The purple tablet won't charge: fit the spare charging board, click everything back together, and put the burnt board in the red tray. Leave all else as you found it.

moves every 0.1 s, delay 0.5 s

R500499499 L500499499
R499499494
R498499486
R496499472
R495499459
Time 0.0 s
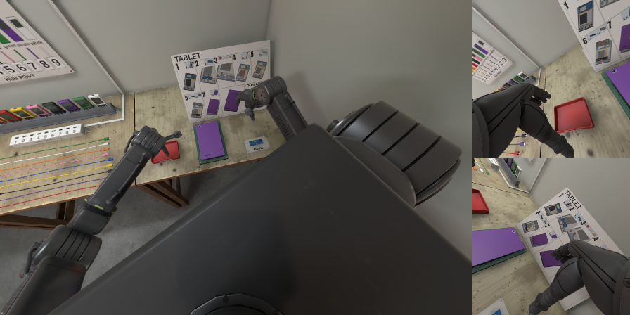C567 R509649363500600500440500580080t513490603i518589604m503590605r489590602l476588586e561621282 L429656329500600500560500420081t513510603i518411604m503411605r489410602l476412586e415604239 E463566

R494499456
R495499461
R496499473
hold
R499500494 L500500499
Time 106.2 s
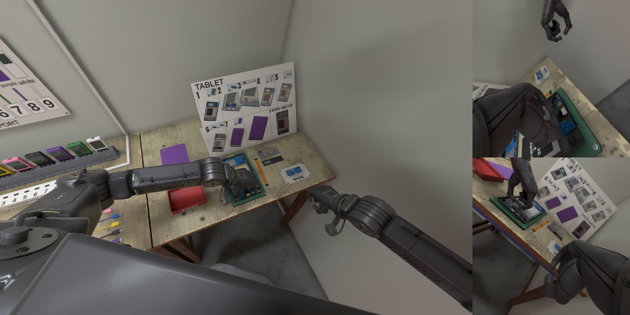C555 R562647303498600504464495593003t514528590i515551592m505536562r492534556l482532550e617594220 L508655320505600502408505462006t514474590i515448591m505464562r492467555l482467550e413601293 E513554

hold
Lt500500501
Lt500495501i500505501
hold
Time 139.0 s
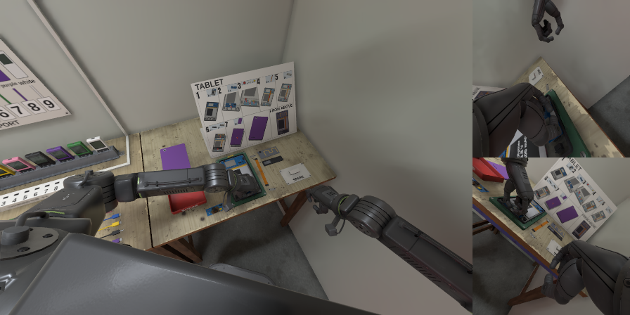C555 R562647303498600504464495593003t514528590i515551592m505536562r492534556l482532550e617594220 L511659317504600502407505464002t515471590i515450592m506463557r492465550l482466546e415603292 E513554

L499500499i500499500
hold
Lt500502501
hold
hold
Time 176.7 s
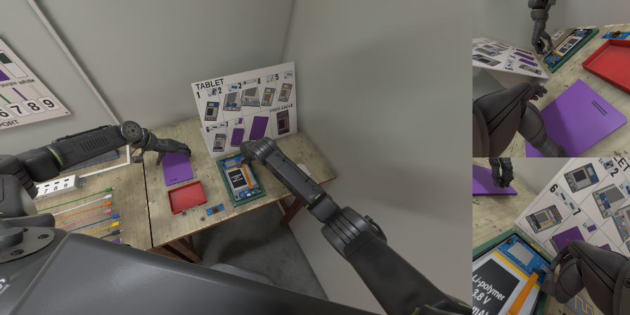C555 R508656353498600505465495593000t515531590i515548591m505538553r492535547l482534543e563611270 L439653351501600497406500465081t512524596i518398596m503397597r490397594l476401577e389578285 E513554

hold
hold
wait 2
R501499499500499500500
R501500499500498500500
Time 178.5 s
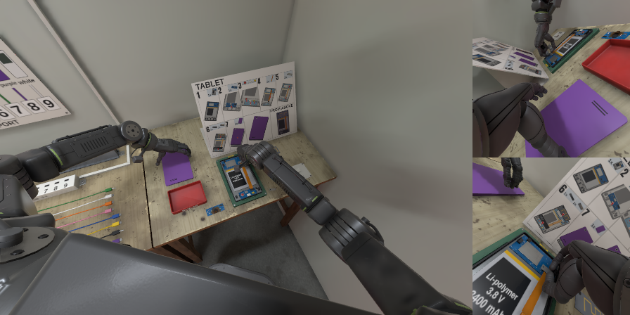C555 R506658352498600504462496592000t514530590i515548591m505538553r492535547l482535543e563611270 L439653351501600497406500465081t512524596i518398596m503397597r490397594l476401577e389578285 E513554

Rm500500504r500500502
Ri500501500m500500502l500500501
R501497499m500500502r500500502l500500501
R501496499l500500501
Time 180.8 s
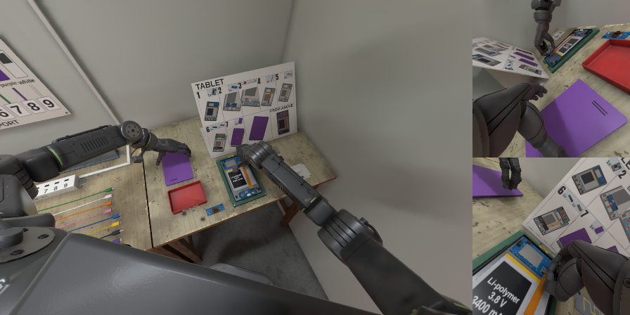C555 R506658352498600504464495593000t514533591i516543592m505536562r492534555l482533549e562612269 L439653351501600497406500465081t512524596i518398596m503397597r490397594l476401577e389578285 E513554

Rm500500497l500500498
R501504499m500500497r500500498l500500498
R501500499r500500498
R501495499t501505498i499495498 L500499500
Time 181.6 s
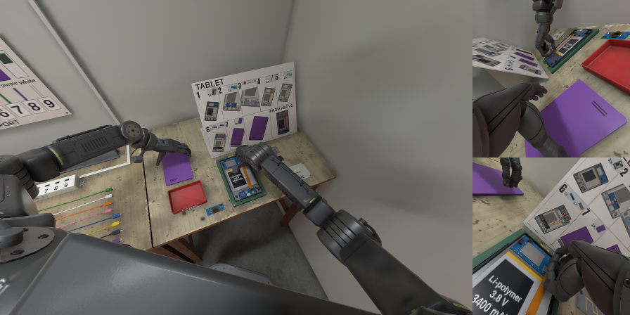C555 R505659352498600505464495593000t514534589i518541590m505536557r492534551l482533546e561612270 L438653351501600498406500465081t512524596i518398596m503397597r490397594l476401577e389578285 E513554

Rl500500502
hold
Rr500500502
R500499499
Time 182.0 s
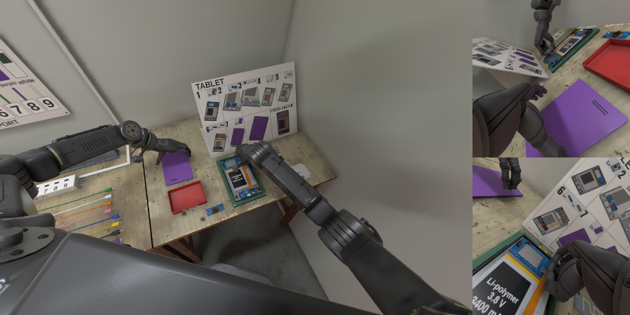C555 R506657352498600504464495593000t514533590i517544591m505536560r492534552l482533548e562611269 L438653351501600497406500465081t512524596i518398596m503397597r490397594l476401577e389578285 E513554

R500494499
R500489499
R501489499
L501499499
hold
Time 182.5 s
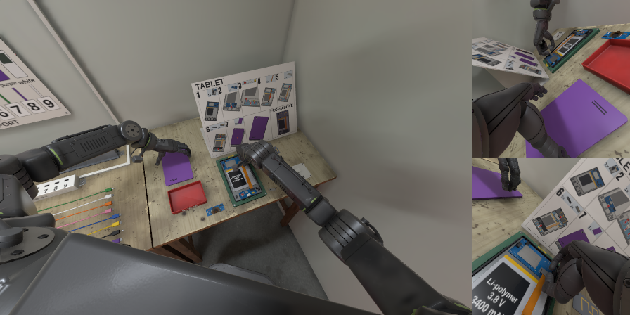C555 R506656352498600504464495593000t514530591i516549591m505536562r492534555l482533550e562611269 L438653351501600497406500465081t512524596i518398596m503397597r490397594l476401577e389578285 E513554

hold
hold
hold
hold
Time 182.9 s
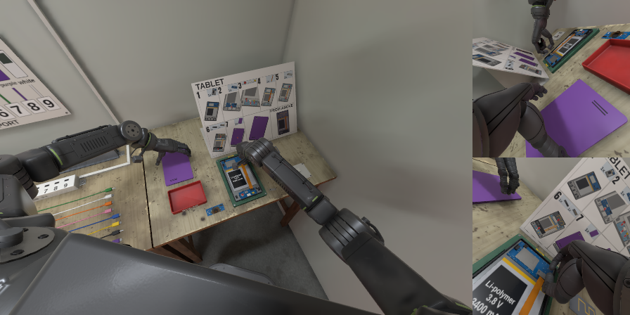C555 R506653352498600505464495593000t514530591i516549591m505536562r492534555l482533550e563611270 L438653351501600497406500465081t512524596i518398596m503397597r490397594l476401577e389578285 E513554

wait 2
R500503499t500505500i500495500
R500507499
R500510498t500505500
R500511498t500504500i500497500
Rt501501499i501498499
R501504499t501504497i501495497m500500498r500500498l500500498
R501504499t501502498i501496498m500500497
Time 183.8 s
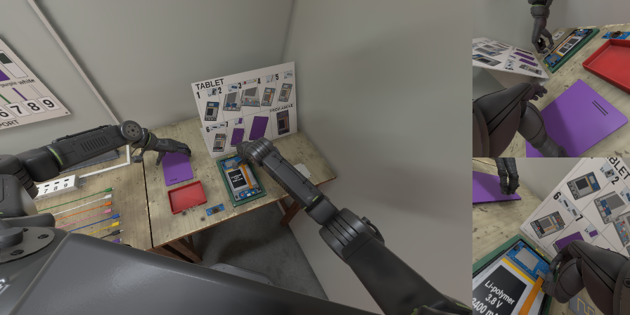C555 R506654352498600504464495593000t514532591i516547592m505536562r492534555l482533550e563611270 L439653351501600497406500465081t512524596i518398596m503397597r490397594l476401577e389578285 E513554

R501507499i500497499r500500497
R501510499m500500498l501500498
R501510499m500501498r499501498
R501510498t501505498i501496498
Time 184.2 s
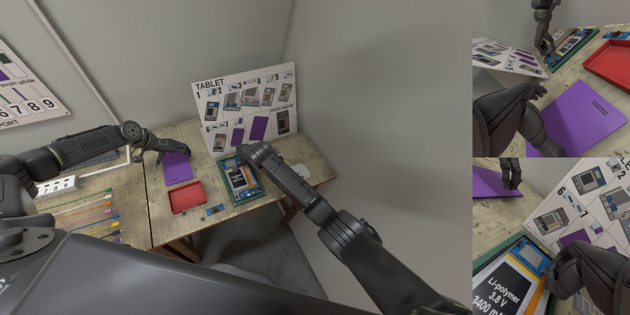C555 R505657352498600504464495593000t514534591i516544592m505536562r492534555l482533550e562612269 L439653351501600497406500465081t512524596i518398596m503397597r490397594l476401577e389578285 E513554

Rt501507497i501494497m500500498r500501498l500500498
Rm500500497r500500498
R501508499r500500498l500500498
R501503499m500500498r500500498l500501498
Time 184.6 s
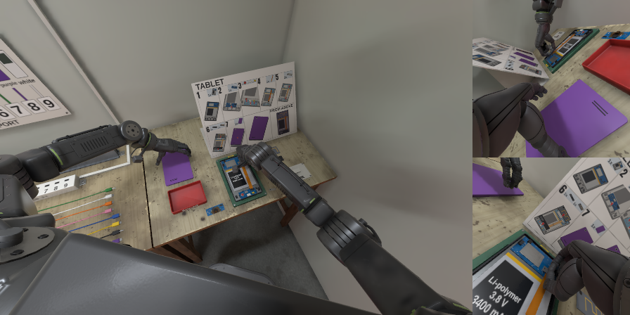C555 R505658352498600505464495593000t514534590i516543591m506536559r492534552l482533548e561612269 L438653351501600498406500465081t512524596i518398596m503397597r490397594l476401577e389578285 E513554

R501499499i501495498m500500498l500500499
R501494499t501504499i500497499m500500501r500500501l500500501
R501490499t500499500i499502501m500500504
R501490498t500496501i499506501m500500505r500499505l500499504
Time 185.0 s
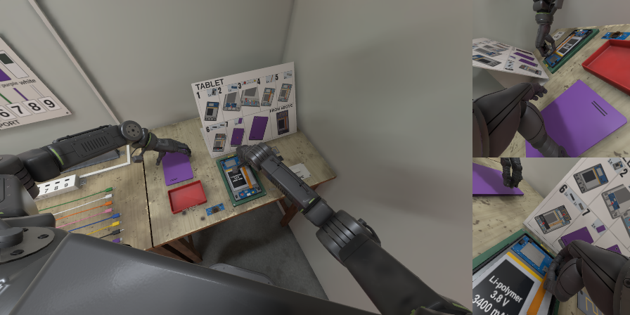C555 R505659353498600505464494593000t514534589i516543590m506537556r492534550l482533546e561612270 L438653352501600498406500465081t512524596i518398596m503397597r490397594l476401577e389578286 E513554

Rt500496501i499506501
Rl500500503
Rm500500502r500500503l500500502
Rr500500502l501500501
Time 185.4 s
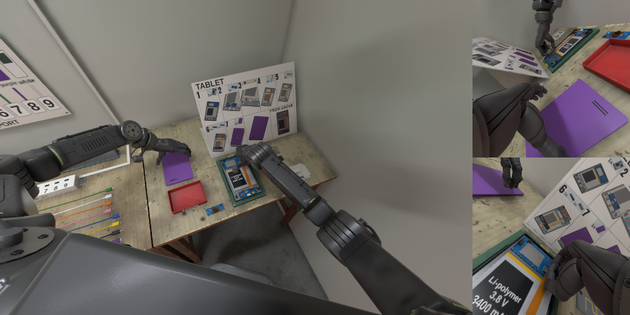C555 R505658352498600504464495593000t514534590i516543590m506537555r492534549l482533545e561612269 L438653351501600497406500465081t512524596i518398596m503397597r490397594l476401577e389578285 E513554

Rl501500501
R501497500500499500500t500498500i500501500m499500502
R503494501500496500500
R503492501
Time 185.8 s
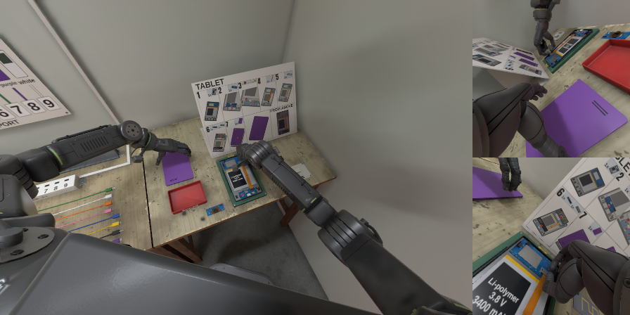C555 R506656352498600504464495593000t514530591i515549592m506537560r492533555l482533549e562612269 L438653351501600497406500465081t512524596i518398596m503397597r490397594l476401577e389578285 E513554

R503494500500497500500m500500501
hold
hold
hold
hold
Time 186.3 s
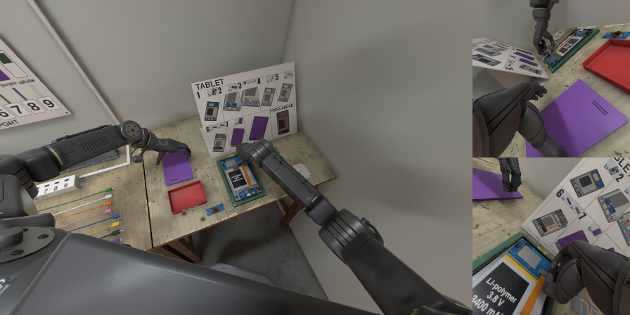C555 R506655352498600504462495592002t514529591i515550592m505537562r492533556l482533550e563611270 L439653351501600497406500465081t512524596i518398596m503397597r490397594l476401577e389578285 E513554

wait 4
R500504499
R500509499
R500511499
R501510499
hold
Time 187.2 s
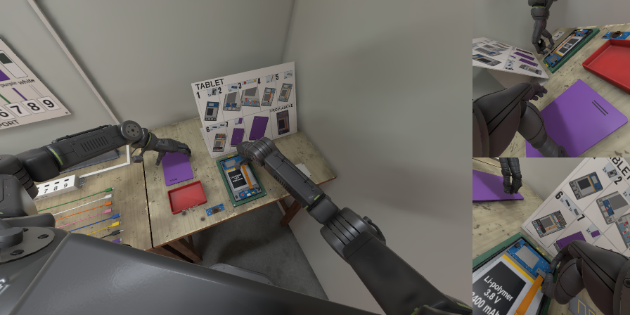C555 R506654352498600504461496592002t514528591i515550592m505537562r492533556l482533550e563611270 L438653351501600497406500465081t512524596i518398596m503397597r490397594l476401577e389578285 E513554

hold
hold
hold
Rt500505500i500495500
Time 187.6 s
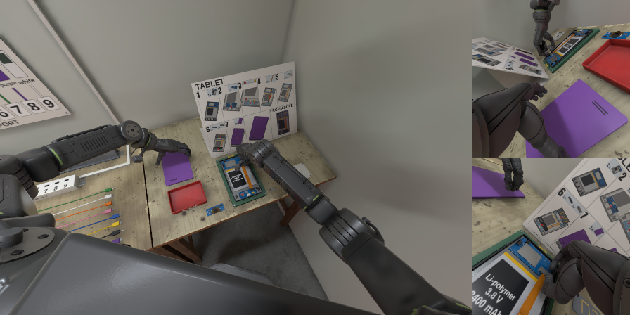C555 R506657352498600504460496592002t514528591i515550592m505537562r492533556l482533550e562611270 L439653351501600497406500465081t512524596i518398596m503397597r490397594l476401577e389578285 E513554

hold
Rt500505500i500495500
Rt500500499i500498499
Rt501503497i501496497m500500499r500501499l500500499
Rt501506496i501493496m500500497r500500497l500500498
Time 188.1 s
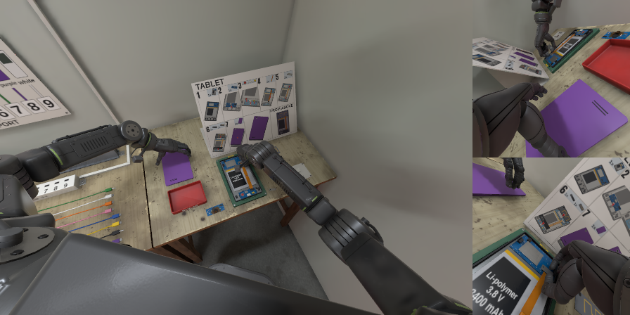C555 R506658352498600504461496592001t514529591i515550592m505537562r492533556l482533550e562611270 L439653351501600497406500465081t512524596i518398596m503397597r490397594l476401577e389578285 E513554

Ri501494496
Rm500500497l501500498
Rm500500497r500500498l501500498
Rr500500498
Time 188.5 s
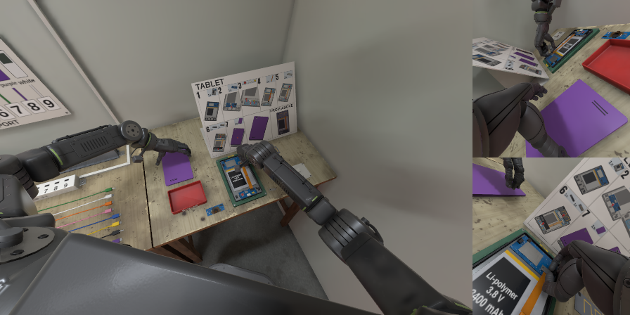C555 R506658352498600504461496592000t514530591i515548592m505537562r492533555l482533550e562611270 L439653351501600497406500465081t512524596i518398596m503397597r490397594l476401577e389578285 E513554

hold
Rm500500497r500500498l500500498
R500498499
R500496499
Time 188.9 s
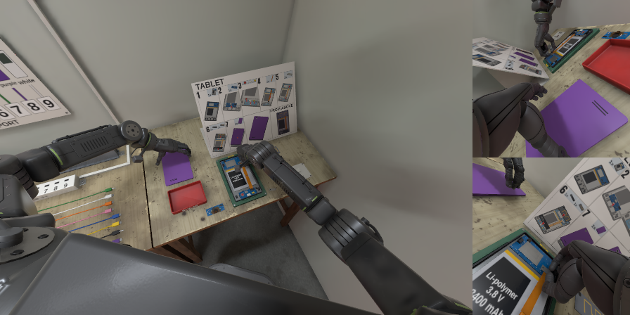C555 R506658352498600504461496592000t514530591i515547592m505537558r492533552l483533547e562611270 L439653351501600497406500465081t512524596i518398596m503397597r490397594l476401577e389578285 E513554

R500495499m500500498r500501498l500501499
R501494498
R501494498
hold
Ri501494497m500501499r499501499l500501499
hold
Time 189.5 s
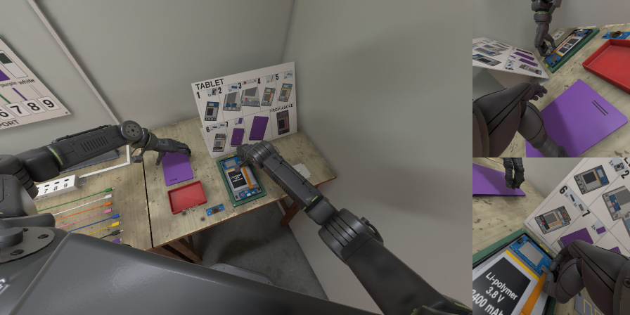C555 R506658352498600504461496592000t514530591i515547592m505537555r492533550l483533545e562611270 L439653351501600497406500465081t512524596i518398596m503397597r490397594l476401577e389578285 E513554

hold
R506494503e505495505
R513490509501501500500
R526491519501502500500
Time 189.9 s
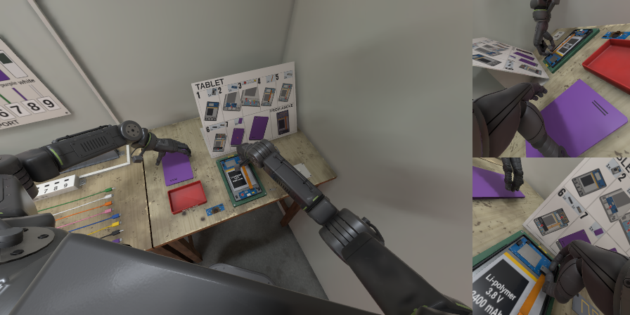C555 R506656352498600504461496592000t514530591i515547592m505537553r492534548l482534544e563611270 L438653351501600497406500465081t512524596i518398596m503397597r490397594l476401577e389578285 E513554

R536498527500503500500
R535512526500503500500
R527523520
R516526510
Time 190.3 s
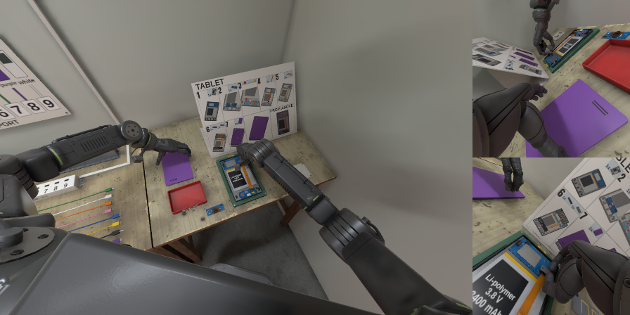C555 R507655353498600504461495592000t514530591i515547592m505538553r491535548l482535543e564610271 L439653351501600497406500465081t512524596i518398596m503397597r490397594l476401577e389578285 E513554

R508521504501501500500
R503512500
Rt501505498i501495498r500501499
Rt500502499i500498499r500501500
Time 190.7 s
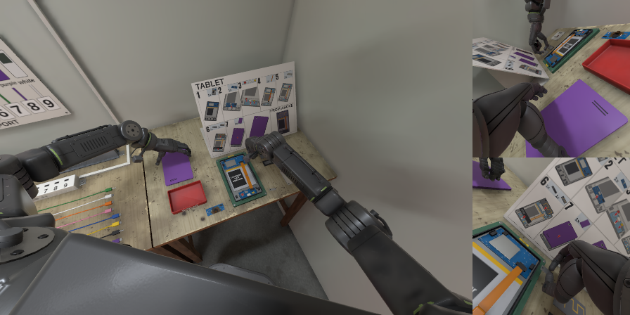C555 R517656361498600504463496593000t514530591i515547592m505538552r491535548l482535543e565607274 L438653351501600497406500465081t512524596i518398596m503397597r490397594l476401577e389578285 E513554

R501500498t500499500i500501500r500499500
Rt500498500i500502500r500499500
Ri500503500
Rt500498500
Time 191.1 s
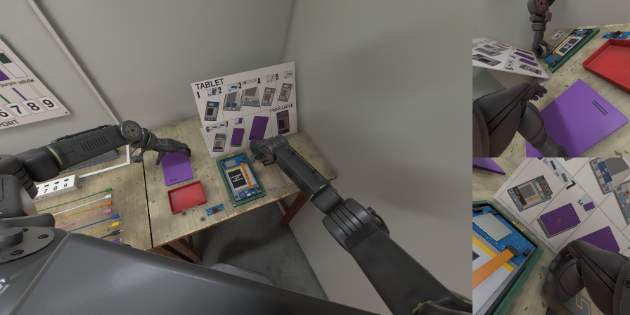C555 R520663363498600505464495593000t514530591i515547592m505538552r491535548l482535543e564607274 L438653351501600497406500465081t512524596i518398596m503397597r490397594l476401577e389578285 E513554

hold
hold
hold
R501497499
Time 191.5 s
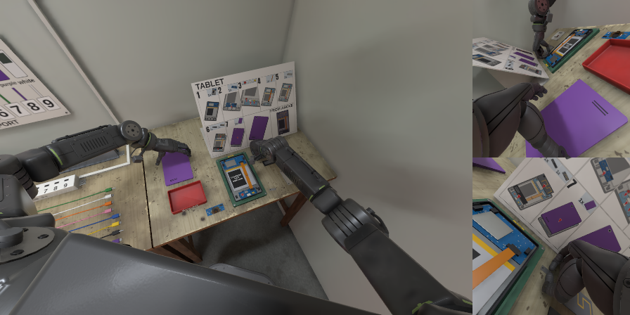C555 R520663363499600505464495593001t514529591i515548592m505538552r492534548l482535543e564607274 L438653351501600497406500465081t512524596i518398596m503397597r490397594l476401577e389578285 E513554

R501495499
Rm500499502r500500501l500500501
R500496499t501501500m500500505r500500505l500499503
R500498499m500500506r500499505l500499502
Rm500500505r500500503l500499504
Rm500500505r500500502l500499503
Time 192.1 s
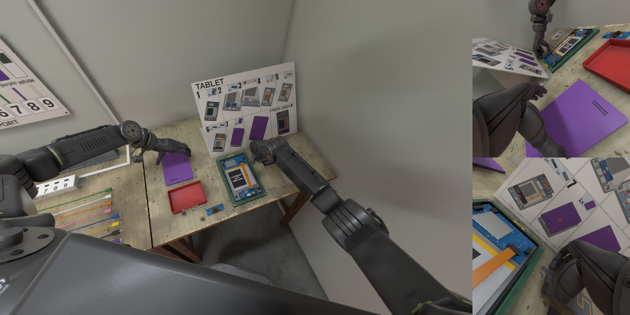C555 R520663363499600505464495593004t514528591i515550592m505538552r492534547l482535543e564607274 L438653351501600497406500465081t512524596i518398596m503397597r490397594l476401577e389578285 E513554

Rm500499504r500500502l500499503
R500494498l501499502
R500484496r500500502l501500501
R496477485500501500500t500499500i500501500r500500502l500500501
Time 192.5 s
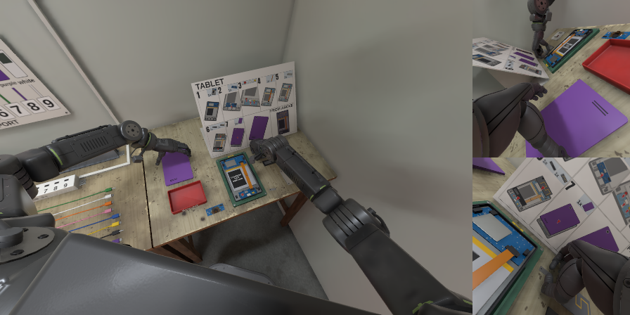C555 R520662363499600505464495593003t515528591i515550592m505537558r492534552l482534546e564607274 L438653351501600497406500465081t512524596i518398596m503397597r490397594l476401577e389578285 E513554

R490474468500502500500
R484479451500504500500l500500501
R480487440500505500500e513522468
R481495441499505501500
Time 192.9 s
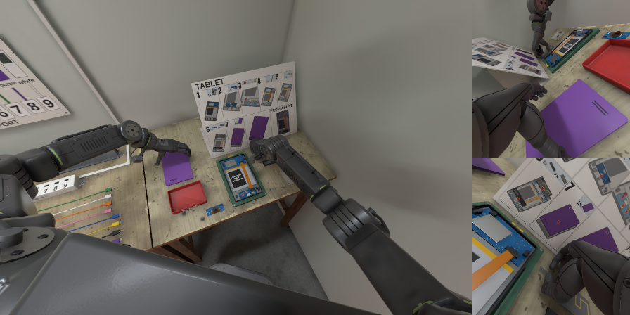C555 R520661363498600505464495593002t515529591i515550592m505536562r492534554l482532549e564607274 L438653351501600497406500465081t512524596i518398596m503397597r490397594l476401577e389578285 E513554

R484500451499504501500
R489502466
R494502481
hold
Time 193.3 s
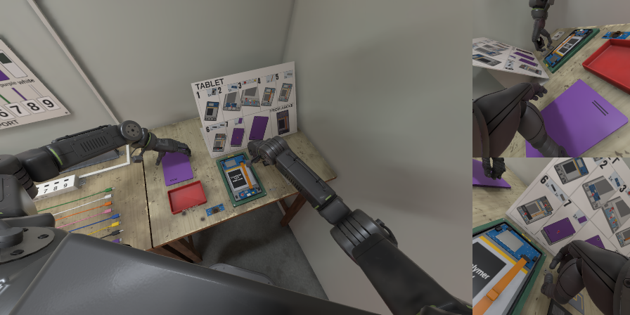C555 R515653350499600506468494594003t515528591i515551592m505536562r492534556l482533550e570612266 L438653351501600497406500465081t512524596i518398596m503397597r490397594l476401577e389578285 E513554

hold
hold
hold
hold
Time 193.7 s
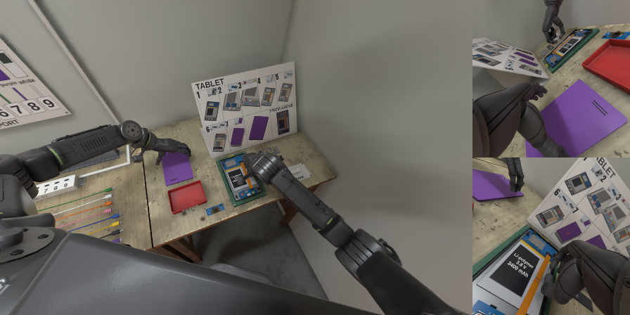C555 R511653338498600505471495596003t515528591i515551592m505536562r492534556l482533550e571616260 L438653351501600497406500465081t512524596i518398596m503397597r490397594l476401577e389578285 E513554

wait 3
R500505499
R500510499
R500512499
R501511499
R501507499
R501504499
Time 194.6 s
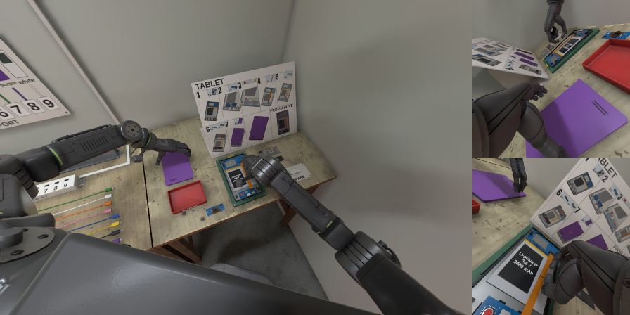C555 R510654337498600505471495596003t515528591i515551592m505536562r492534556l482533550e571617258 L438653351501600497406500465081t512524596i518398596m503397597r490397594l476401577e389578285 E513554

hold
hold
hold
Rt500505500i500494500
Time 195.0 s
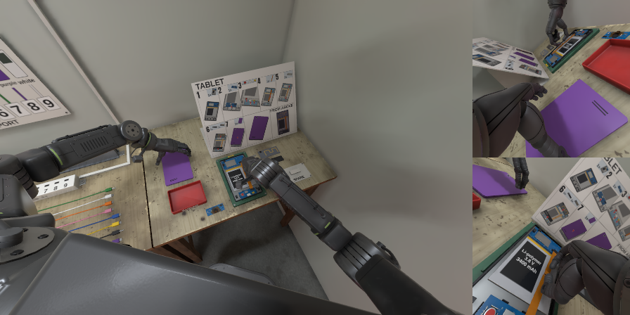C555 R510657337498600504471495596003t515528591i515551592m505536562r492534556l482533550e570618258 L438653351501600497406500465081t512524596i518398596m503397597r490397594l476401577e389578285 E513554

hold
Rt500505500
Rt500499499i500499499
Rt500502498i501496497r500500499l500500499
Rt500503497i501495496m500500498r500500498l500500498
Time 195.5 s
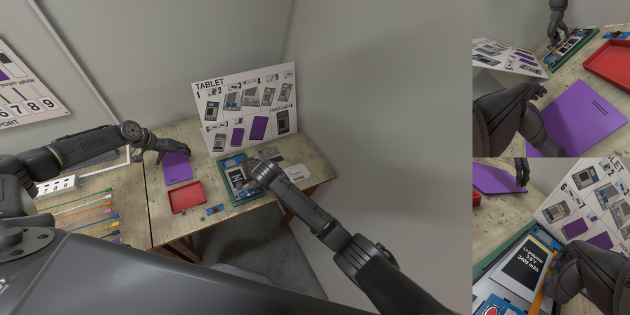C555 R510658337498600505471495596003t515528591i515551592m505536562r492534556l482533550e570618258 L438653351501600497406500465081t512524596i518398596m503397597r490397594l476401577e389578285 E513554

Ri501495498m500500497r500500497
Rt501504498i501495498l501500498
Rt501505498m500500497r500500498l501501498
Rt501506498i501494497m500500497r500500498
Rt500507497i501493496r500500498l500500498
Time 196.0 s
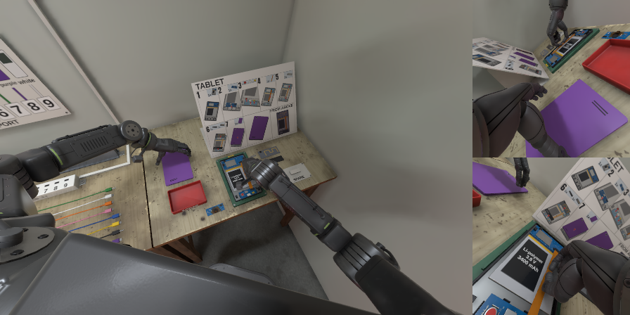C555 R510658337498600505471495596000t515530590i515547592m505536562r492534555l482533550e570618258 L438653351501600497406500465081t512524596i518398596m503397597r490397594l476401577e389578285 E513554

Rm500500497r500500498l500500498
Rt501508496i502491495r500500498
Rt501509496m500500498r500500498l500501498
hold
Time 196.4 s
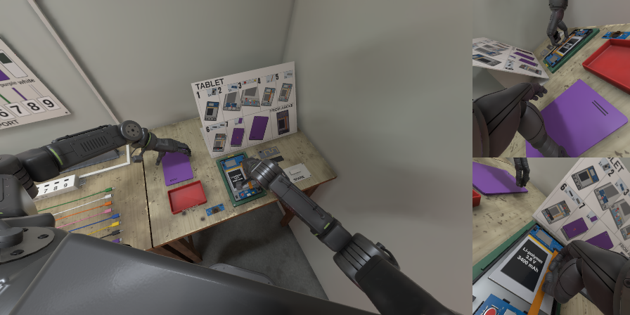C555 R510658337498600505471495596000t515530590i516547592m505536558r492534552l482533547e570618258 L438653351501600497406500465081t512524596i518398596m503397597r490397594l476401577e389578285 E513554

Rm500501498r500501498
hold
hold
R500498499
R500497499r500501499l500501499
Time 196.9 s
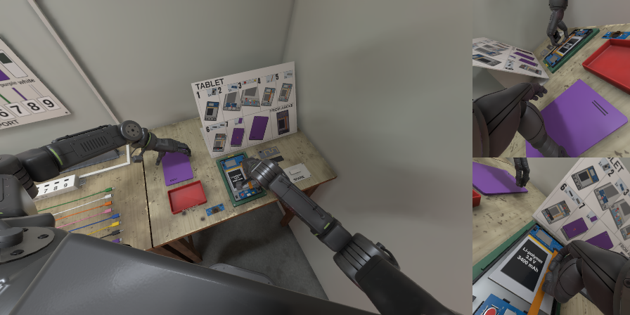C555 R510658337498600505471495596000t515531590i516547592m505536555r492534550l482533545e570618258 L438653351501600497406500465081t512524596i518398596m503397597r490397594l476401577e389578285 E513554

hold
hold
hold
hold
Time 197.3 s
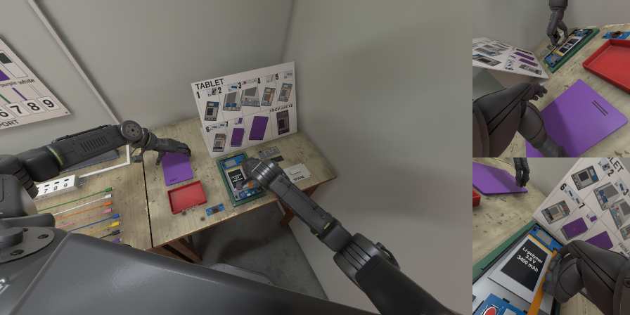C555 R510658337498600505471495596000t515531591i517547592m505537553r492535548l482534544e570618258 L438653351501600497406500465081t512524596i518398596m503397597r490397594l476401577e389578285 E513554

hold
hold
hold
hold
